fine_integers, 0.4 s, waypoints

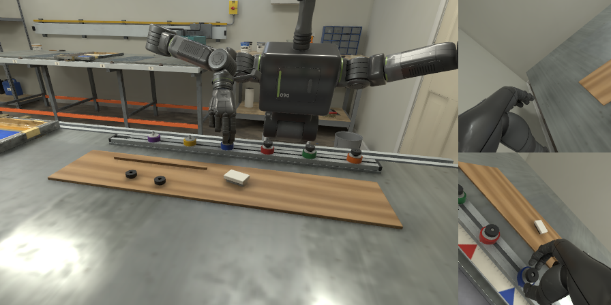R 471 -197 47, 0 -1 -100, 97 25 -1, 31, tips 15 24 124, 24 70 125, 6 70 125, -10 40 66, -22 39 59. L 503 382 334, 0 0 -100, -100 0 0, 96, tips 15 12 123, 21 -106 124, 4 -106 125, -13 -107 122, -28 -104 102. Base. Camera 1186 -51 337, -89 -17 -42, -20 98 2
47135,-19704,4735,19158,24850,-145,3087,1464,2390,12441,2411,6971,12507,584,6982,12520,-1001,4021,6645,-2151,3922,5946,50328,38207,33353,22197,-22189,54,9600,1506,1202,12308,2109,-10565,12424,400,-10619,12530,-1254,-10691,12154,-2814,-10436,10223,0,0,0

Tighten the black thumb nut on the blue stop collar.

47287,-19761,4690,13455,28346,33,3102,1469,2400,12442,2413,6976,12505,583,6988,12516,-1006,4028,6581,-2129,3925,5967,50384,38281,33269,22209,-22203,1,9600,1506,1202,12308,2109,-10565,12424,400,-10619,12530,-1254,-10691,12154,-2814,-10436,10223,-13,-8,-4
